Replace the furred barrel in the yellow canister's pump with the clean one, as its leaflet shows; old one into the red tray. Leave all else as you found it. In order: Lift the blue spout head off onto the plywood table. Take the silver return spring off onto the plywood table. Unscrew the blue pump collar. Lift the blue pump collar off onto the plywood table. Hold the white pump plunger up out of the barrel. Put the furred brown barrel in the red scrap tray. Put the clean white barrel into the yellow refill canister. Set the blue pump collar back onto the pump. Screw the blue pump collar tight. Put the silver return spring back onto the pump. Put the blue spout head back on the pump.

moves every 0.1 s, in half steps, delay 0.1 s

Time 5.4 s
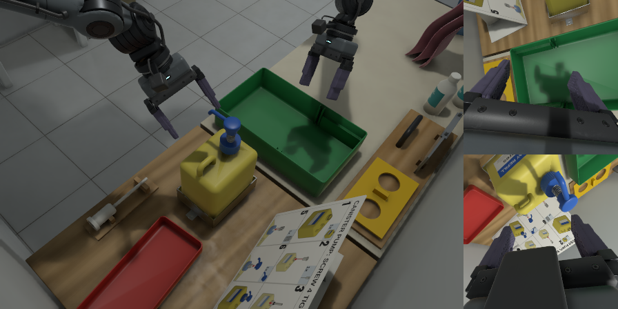C555 R494650376555581478574466559094e391563362 L564664414476582448455538581094e592573517

R518494523470460498500
R517494521470462498500
R513494517472466498500
R511494515474472498500
R509494513476476498500
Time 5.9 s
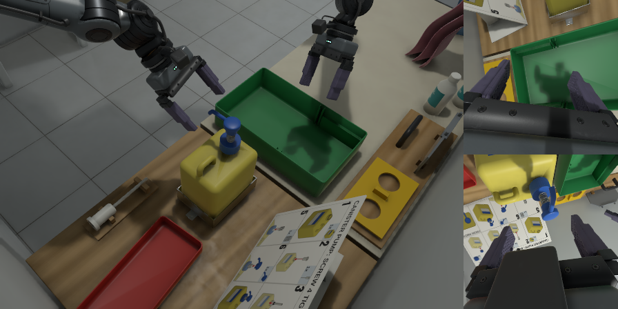C555 R498649382564574478547485587094e391566363 L564664414476582448455538581094e592573517

R507496511480480501500
R504496506484484501500
R504496504490490499500
R502498502494494500500
hold
